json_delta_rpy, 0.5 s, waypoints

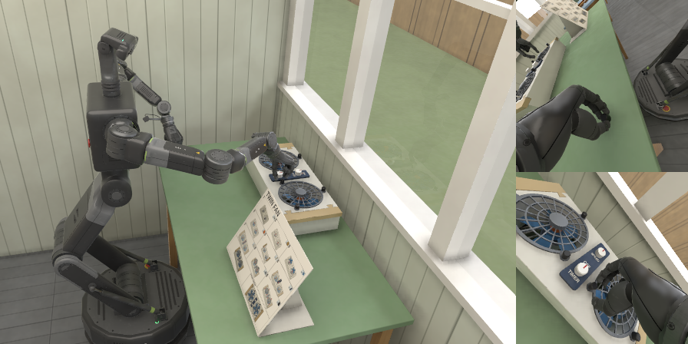R 645 -121 949, -1 -7 -100, 96 28 -3, 30, tips 15 25 124, 23 69 125, 7 69 125, -10 41 66, -22 40 59. L 238 333 841, 0 1 -100, -29 96 1, 8, tips 15 -34 124, 24 -57 125, 5 -57 126, -10 -43 56, -22 -42 51. Base. Camera 18 -1624 2006, 28 79 -54, 96 -29 6

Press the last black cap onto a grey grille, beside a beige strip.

{"right": {"position": {"x": -95.9, "y": -83.2, "z": 56.8}, "rotation": {"roll": 2.4, "pitch": -0.4, "yaw": 8.5}, "grip": 0.32, "thumb": {"thumb_x": 0.3, "thumb_y": 0.5, "thumb_z": 0.0}, "index": {"index_x": 0.0, "index_y": -0.1, "index_z": 0.0}, "middle": {"middle_x": 0.0, "middle_y": 0.7, "middle_z": -0.3}, "ring": {"ring_x": -0.1, "ring_y": 0.4, "ring_z": -0.7}, "little": {"little_x": 0.4, "little_y": 0.0, "little_z": -0.6}}, "left": {"position": {"x": 136.6, "y": -54.7, "z": 55.8}, "rotation": {"roll": -0.1, "pitch": 0.0, "yaw": 14.0}, "grip": 0.00, "thumb": {"thumb_x": 2.6, "thumb_y": -20.9, "thumb_z": -8.0}, "index": {"index_x": -2.6, "index_y": 10.9, "index_z": -4.4}, "middle": {"middle_x": -0.1, "middle_y": 9.9, "middle_z": -4.8}, "ring": {"ring_x": -0.1, "ring_y": -0.3, "ring_z": -0.2}, "little": {"little_x": 0.5, "little_y": 0.4, "little_z": 0.4}}, "base": {"forward": -0.1, "left": 0.0, "turn_left": 0.0}}
